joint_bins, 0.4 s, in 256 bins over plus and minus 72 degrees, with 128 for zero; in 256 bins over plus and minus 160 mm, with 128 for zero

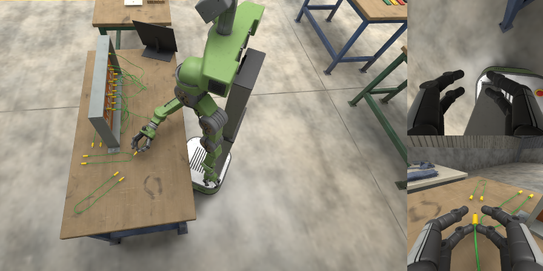R joints -56 -4 38 41 86 -28 11, 340 368 911, 15 94 -31, 99 -16 0, 22, tips 18 -19 147, 18 19 146, -18 8 142, -18 -9 143. L joints -17 -53 36 20 1 -24 -153, -147 275 571, -27 11 -96, 96 1 -27, 40, tips 18 28 147, 18 -28 147, -18 -28 147, -18 28 147. Torso joints 805. Base. Camera -148 787 2112, 12 -48 -87, -93 -37 8

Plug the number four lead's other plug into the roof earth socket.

128 127 129 129 128 128 128 46 128 128 128 128 128 128 128 128 128 128 128 128 129 128 128 128 127 128 128 82 128 128 128 128 128 128 128 128 128 128 128 128 128 128 124 129
